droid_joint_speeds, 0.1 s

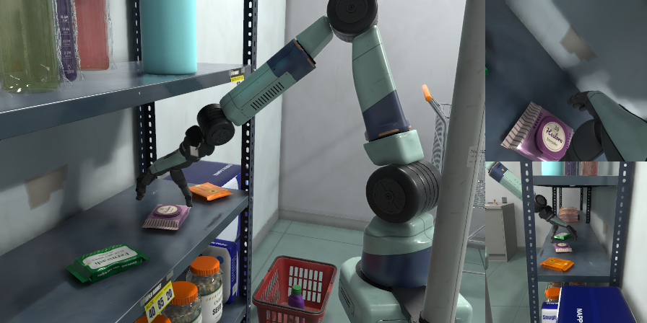R joints -38 25 33 110 -60 11 40, 235 510 884, 13 6 -99, 22 97 9, 96, tips 15 -16 121, 21 110 122, 4 111 123, -12 112 119, -27 105 102. Camera -843 396 1284, 96 -7 -27, -7 -100 2

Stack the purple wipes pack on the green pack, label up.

[-0.12, 0.00, -0.15, 0.03, -0.09, -0.07, 0.12, 0.00, 0.000, 0.000, 0.000, 0.000, 0.000, 0.000, 0.000, 0.000, 0.000, 0.000, 0.000, 0.000, -0.005, -0.005, 0.009]
